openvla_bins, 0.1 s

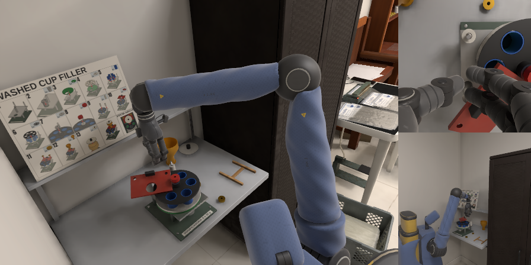R -167 97 1036, 10 83 55, 63 38 -68, 0, tips 0 -12 176, 15 11 177, -15 11 178. Base. Camera 838, -10 -84 -54

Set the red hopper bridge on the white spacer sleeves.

127 127 124 133 134 134 37 128 128 128 128 129 128 128 129 128 128 128 128
